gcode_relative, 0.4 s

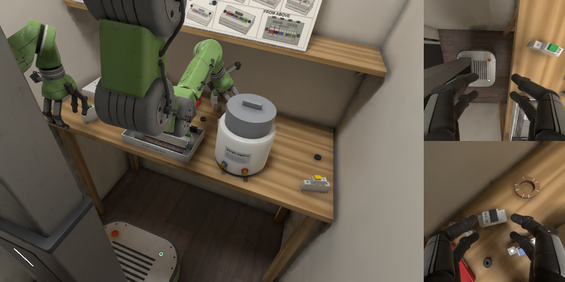R 587 -236 900, 47 -27 -84, -63 -77 -11, 58, tips 19 -37 147, 18 37 146, -18 37 147, -18 -37 146. L 194 188 919, 1 0 -100, 100 0 1, 57, tips 18 37 146, 18 -36 147, -18 -38 147, -18 38 147. Base. Camera -254 -425 1442, 70 20 -68, 35 -93 8

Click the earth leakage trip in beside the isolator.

T1 G91 G1 X35.4 Y-11.0 Z-14.1 A-5.8 B0.5 C8.2 S57.6
T2 G91 G1 X0.4 Y0.1 Z-0.1 A0.0 B0.0 C0.0 S57.7
